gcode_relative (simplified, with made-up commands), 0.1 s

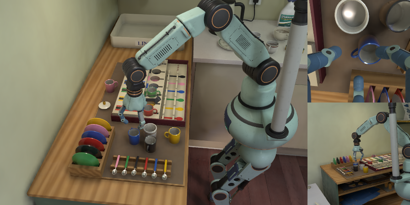R 499 240 106, 2 -1 -100, 38 92 0, 58, tips 0 -38 146, 32 18 146, -32 18 146. Base. Camera 315 1126 940, 9 -77 -63, -99 -12 0

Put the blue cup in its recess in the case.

G91 G1 X0.9 Y4.2 Z-7.1 A0.2 B0.1 C-0.4 S58.5
